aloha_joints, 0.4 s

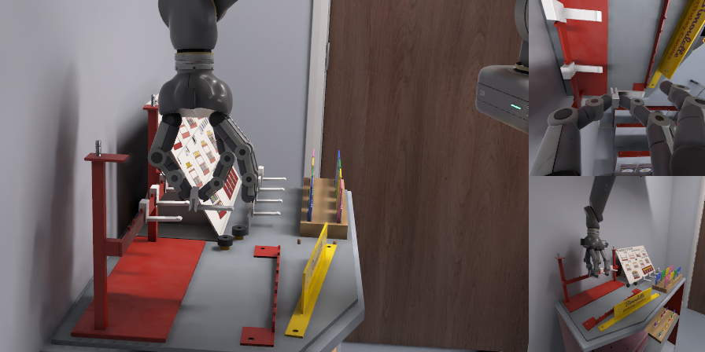R joints -22 49 -30 90 25 64 149, 661 63 209, -2 18 -98, -97 22 6, 8, tips 0 -20 173, 30 80 178, 0 11 178, -30 80 178. Torso joints 922. Base. Camera 775 1271 564, -17 -95 -27, -99 17 4
[-0.386, 0.863, -0.526, 1.572, 0.434, 1.109, 2.594, 0.05, 0.000, -0.020, 0.173, 0.030, 0.080, 0.178, 0.000, 0.011, 0.178, -0.030, 0.080, 0.178, 0.922, 0.000, 0.000, 0.000]

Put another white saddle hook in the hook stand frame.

[-0.358, 1.021, -0.527, 1.245, 0.376, 1.276, 2.669, 0.00, 0.000, -0.017, 0.172, 0.030, 0.081, 0.178, 0.000, 0.006, 0.176, -0.030, 0.081, 0.178, 0.922, 0.000, 0.000, 0.000]
